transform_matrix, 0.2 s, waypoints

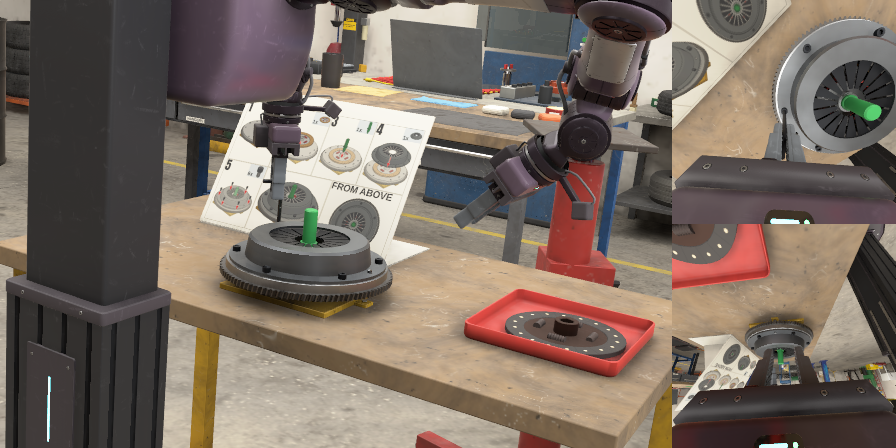R 351 -272 988, 0 70 -71, -100 0 0, 30. L 429 122 937, 1 0 -100, -70 -71 -1, 5. Base. Camera -891 -815 1296, 83 51 -24, 54 -84 9
right matrix: 0.000 -1.000 0.004 0.351 -0.709 0.003 0.705 -0.272 -0.705 -0.003 -0.709 0.988; gripper: 0.030
left matrix: 0.713 -0.701 0.009 0.429 -0.701 -0.713 0.001 0.122 0.005 -0.007 -1.000 0.937; gripper: 0.005
base: 0.000 0.000 0.000

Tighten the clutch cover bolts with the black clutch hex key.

left matrix: 0.643 -0.766 0.007 0.431 -0.766 -0.643 -0.007 0.122 0.010 0.000 -1.000 0.938; gripper: 0.000
